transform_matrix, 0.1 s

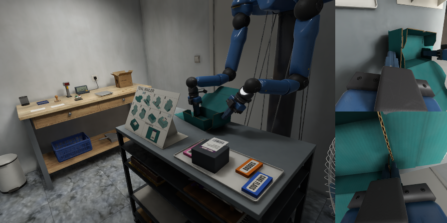R 464 -211 37, -15 0 -99, 10 -99 -1, 7. L 476 90 99, 35 -48 -81, -13 -88 46, 0. Base. Camera 1144 866 500, -37 -87 -33, -91 42 -9
right matrix: 0.983 0.100 -0.153 0.464 0.101 -0.995 -0.003 -0.211 -0.153 -0.012 -0.988 0.037; gripper: 0.007
left matrix: 0.928 -0.125 0.352 0.476 0.063 -0.876 -0.477 0.090 0.368 0.465 -0.805 0.099; gripper: 0.000
base: 0.000 0.000 0.000

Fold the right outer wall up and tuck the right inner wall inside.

right matrix: 0.983 0.095 -0.157 0.465 0.093 -0.995 -0.017 -0.210 -0.158 0.002 -0.987 0.034; gripper: 0.000
left matrix: 0.941 -0.067 0.331 0.479 0.061 -0.931 -0.359 0.057 0.333 0.358 -0.872 0.114
